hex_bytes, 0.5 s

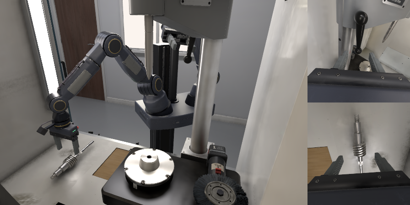R -372 525 673, 0 100 1, -94 0 35, 84. L 100 87 653, 12 29 -95, -98 -14 -17, 55. Camera 619, 0 41 91, 100 -1 0

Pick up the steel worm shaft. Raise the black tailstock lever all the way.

82080FA318008008003C77767E8A7581B8017F9800
